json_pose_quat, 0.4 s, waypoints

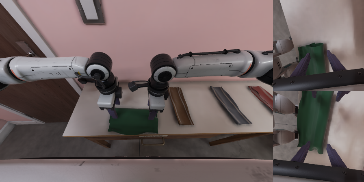R 347 -70 855, 0 0 -100, 100 -4 0, 64. L 354 102 856, 0 0 -100, 100 -4 0, 64. Base. Head 0 52. Camera 145 0 1273, 61 0 -79, 0 -100 0
{"right": {"position": [0.347, -0.070, 0.855], "rotation": [0.001, -0.721, -0.693, 0.000], "gripper": 0.064}, "left": {"position": [0.354, 0.102, 0.856], "rotation": [0.001, -0.720, -0.694, 0.001], "gripper": 0.064}, "base": [0.000, 0.000, 0.000], "head": [0.000, 0.909]}

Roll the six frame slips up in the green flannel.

{"right": {"position": [0.344, -0.070, 0.834]}, "left": {"position": [0.352, 0.102, 0.835]}}
